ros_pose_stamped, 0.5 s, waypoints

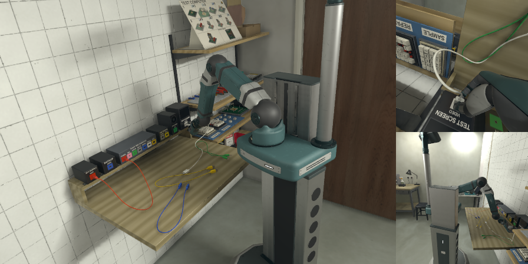R 10 -690 928, -13 -99 8, 10 -10 -99, 0, tips 15 38 124, 16 58 125, 7 45 63. Base. Camera 818 728 1589, -48 -78 -40, -82 56 -11
pose: {position: {x: 0.0096, y: -0.6901, z: 0.9276}, orientation: {x: -0.082, y: -0.672, z: 0.736, w: 0.004}}
gripper: {position: 0.0000}
thumb: {thumb_x: 0.0147, thumb_y: 0.0378, thumb_z: 0.1243}
index: {index_x: 0.0161, index_y: 0.0578, index_z: 0.1247}
middle: {middle_x: 0.0068, middle_y: 0.0453, middle_z: 0.0632}
base: {forward: 0.0000, left: 0.0000, turn_left: 0.000}

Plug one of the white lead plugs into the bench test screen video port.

pose: {position: {x: 0.0145, y: -0.7025, z: 0.9307}, orientation: {x: -0.079, y: -0.674, z: 0.735, w: 0.000}}
thumb: {thumb_x: 0.0197, thumb_y: 0.0697, thumb_z: 0.1083}
index: {index_x: 0.0228, index_y: 0.0272, index_z: 0.1079}
middle: {middle_x: 0.0068, middle_y: 0.0453, middle_z: 0.0631}
base: {forward: 0.0000, left: 0.0000, turn_left: -0.001}
